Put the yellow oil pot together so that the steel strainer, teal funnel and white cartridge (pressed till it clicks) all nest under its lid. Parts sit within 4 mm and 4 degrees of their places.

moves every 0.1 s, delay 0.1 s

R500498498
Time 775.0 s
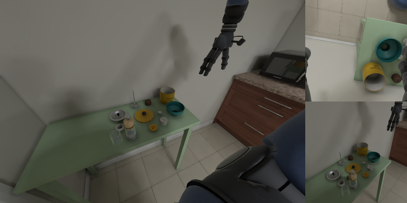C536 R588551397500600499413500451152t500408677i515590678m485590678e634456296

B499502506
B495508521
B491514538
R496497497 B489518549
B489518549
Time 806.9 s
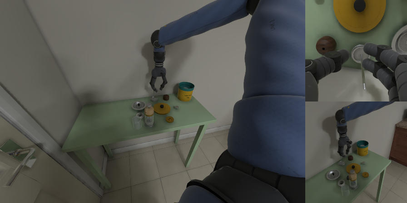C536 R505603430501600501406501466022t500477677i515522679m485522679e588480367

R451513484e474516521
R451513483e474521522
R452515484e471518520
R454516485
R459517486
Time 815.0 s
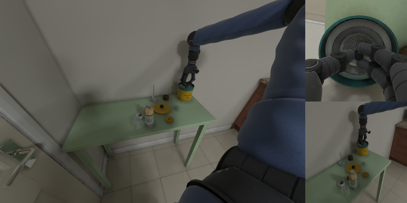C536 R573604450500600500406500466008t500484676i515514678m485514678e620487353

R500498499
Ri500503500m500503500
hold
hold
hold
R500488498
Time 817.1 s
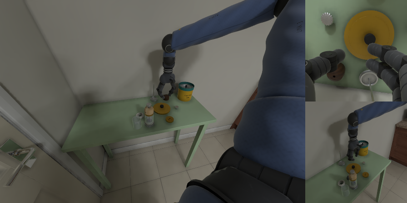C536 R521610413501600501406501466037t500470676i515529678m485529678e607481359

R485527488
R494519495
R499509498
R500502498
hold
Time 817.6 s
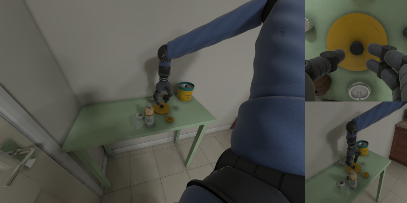C536 R517619410500600500406500466037t500470676i515529678m485529678e604484363

hold
R500506499t500503500i500497500m500497500
R501513500t500503499i500498499m500498499
R502516500t500503500i500498500m500497500
R501514499t500502500i500498500
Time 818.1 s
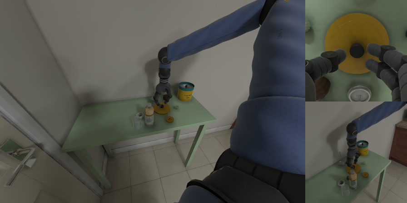C536 R518625410500600500406500466032t500472676i515527678m485527678e603486365

R500510498t500500501i500499501
R499506498t500502500i500498500m500499500
Rt500499500i500501500m500500501
Ri500501500m500501500
Rt500504500i500496500m500496500
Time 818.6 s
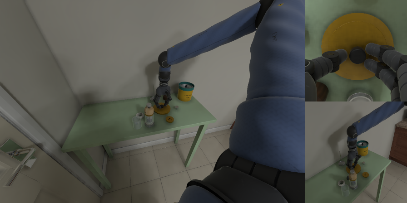C536 R518628410500600500406500466031t500473676i515526678m485526678e603488366

R500499499t500510500i500489500m500494500
Rt500507500i500493500m500493500
Rt500503499i500497499m500496499
Rt500504498i500496498m500495498
Rt500504498i500497498m500497498
R500497499t500505498i500496499m500496499
R500493499
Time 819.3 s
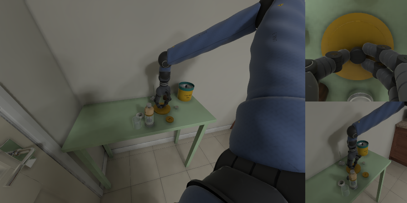C536 R518628410500600500406500466019t500479676i515520678m485520678e603488366

R499488499
R499481498
R499478498e506497495
R500484498t500505499i500495499m500496499e505500498
Rt500506498i500495498m500495498e501501500
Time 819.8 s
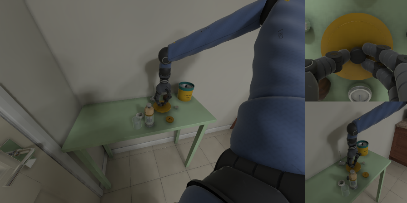C536 R518621410500600500406500466019t500479676i515520678m485520678e605486363

Rt500507498i500494498
hold
R499496499m500495499
R500487499
R503477501
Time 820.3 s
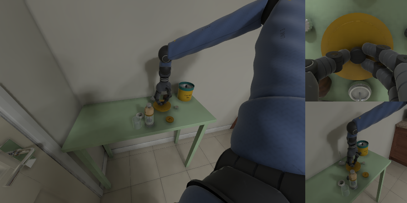C536 R518619410500600500406500466018t500479676i515519678m485520678e605485362

R508467504
R514461509
R521459515
R526462520
R531468524
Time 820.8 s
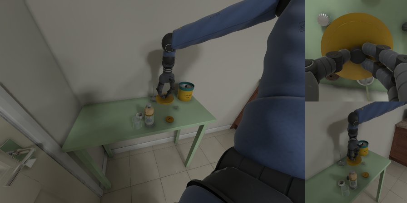C536 R525602416499600500406499466018t500479676i515519678m485520678e611479354

R534473526
R536477527
R538480528e507502497
R538484529e505503499
R539488529
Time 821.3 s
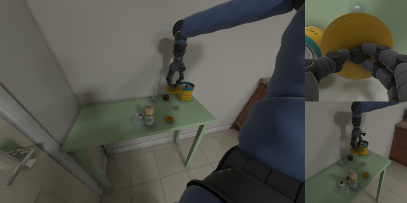C536 R544590431499600500406499466018t500479676i515519678m485520678e616478349

R536492528
R532495523
R524500517
R515502510
R507502504
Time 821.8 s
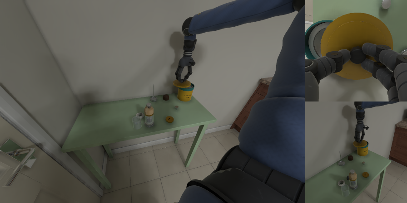C536 R561588443499600499406499466018t500479676i515519678m485520678e616478350

hold
hold
hold
R508499503
R517501508
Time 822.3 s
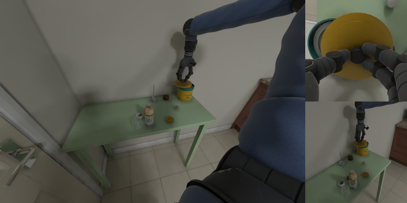C536 R563589445500600500406500466018t500479676i515519678m485520678e617479350

R523504512
R524507512
R517509508
R507509503
R501509499
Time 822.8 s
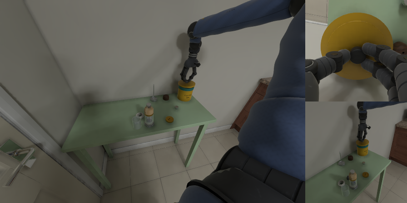C536 R572593450499600499406499466018t500479676i515519678m485520678e618482351

R499507498t500505498i500496499m500496499
R499504498t500502500i500499500m500499500
Rt500499500i500501500m500501500
Rt500498500i500502500m500502500
Rt500497500i500504500m500504500
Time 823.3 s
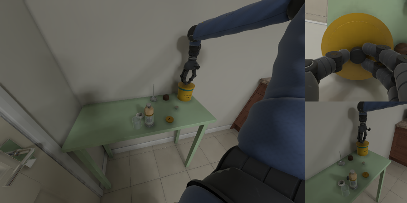C536 R572596450500600500406500466020t500478677i515520678m485521678e619483352

Rt500496500i500505500m500505500
Rt500492500i500509500m500509500
Rt500493500
hold
hold
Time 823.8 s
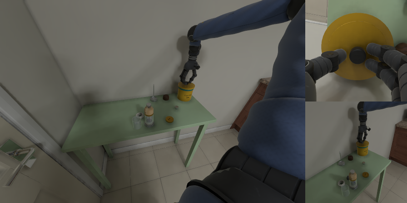C536 R573597450500600500406500466037t500470677i515529678m485530678e619483352

Rt500499500
hold
hold
R500489498t500492500i500508500m500507500
R501480497t500485500i500515500m500515500
R502470494t500486500
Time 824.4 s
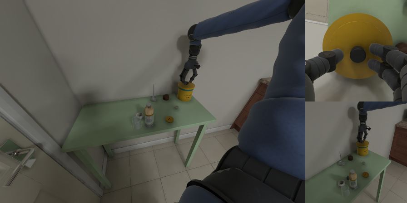C536 R573593450500600500406500466052t500462677i515537678m485537679e618481351

R503465490e491478487
R505465488e491475485
R505468487
R504476491
R503484495
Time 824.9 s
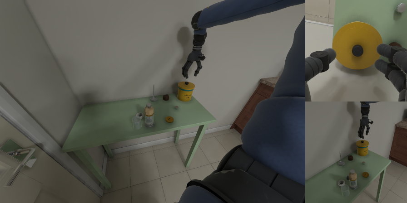C536 R575577446500600500406500466069t500453677i515545678m485545678e617472343

R501491497
hold
hold
hold
hold
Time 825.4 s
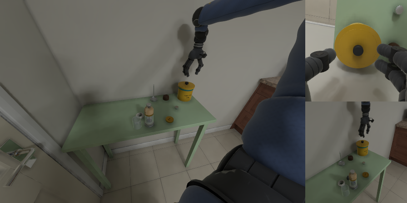C536 R576575445500600500406500466069t500453677i515545678m485545678e617470342

hold
hold
hold
hold
hold
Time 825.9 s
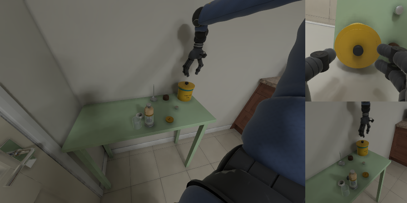C536 R576575445500600500406500466069t500453677i515545678m485545678e617470342

hold
hold
hold
hold
hold
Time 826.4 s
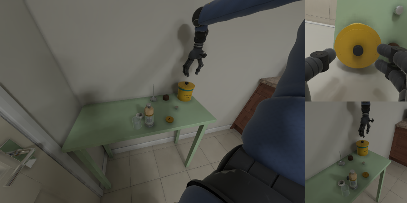C536 R576575445500600500406500466069t500453677i515545678m485545678e617470342

done
